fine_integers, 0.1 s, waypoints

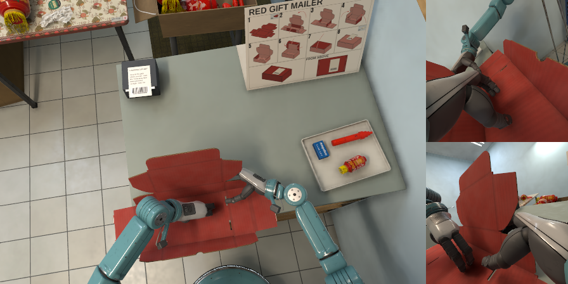R 485 -35 849, -16 87 -47, 94 27 19, 56, tips 15 11 125, 23 80 126, 4 83 125. L 427 67 817, 0 0 -100, -7 100 0, 57, tips 15 -11 124, 21 -83 125, 4 -84 125. Base. Camera 302 35 1952, 30 -6 -95, -18 -98 0
48454,-3487,84922,-12283,-18342,-9603,5553,1523,1102,12485,2251,8042,12582,420,8269,12507,42652,6687,81722,-1083,31362,-41,5730,1513,-1103,12437,2146,-8257,12511,420,-8410,12514,0,0,0

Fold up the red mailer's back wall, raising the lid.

48061,-2771,84280,-11333,-20008,-10036,5347,1467,1052,12467,2460,7648,12487,370,8269,12522,42572,6886,80766,-1048,31411,13,6267,1082,-1010,12434,2148,-8249,12515,295,-9050,12725,-5,24,0
